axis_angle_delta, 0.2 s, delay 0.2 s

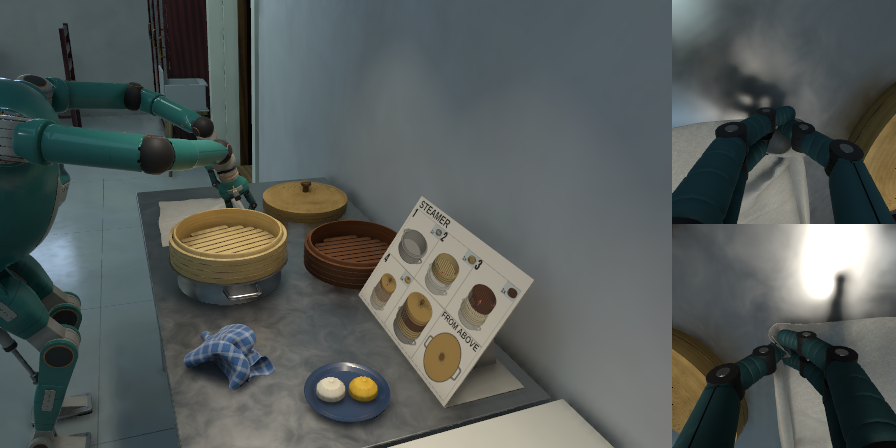R 645 -129 42, 32 0 -95, -95 0 -32, 0, tips 0 -5 146, 12 2 146, -12 5 148. L 641 154 37, 32 0 -95, 94 -16 31, 0, tips 0 3 144, 12 2 145, -12 0 146. Base. Camera 303 -1674 764, 35 84 -42, 93 -36 6

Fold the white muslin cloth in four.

right position: 5.4 -0.4 -1.5; rotation: -0.04 -0.98 -0.18 3.3; gripper: 0.0; thumb: 0.0 2.9 -1.8; index: 0.0 -1.9 -1.1; middle: 0.0 -2.5 -1.4
left position: 5.5 0.3 -1.5; rotation: 0.14 -0.99 0.07 3.1; thumb: 0.0 -2.3 -1.5; index: 0.0 1.8 -1.1; middle: 0.0 1.9 -1.1
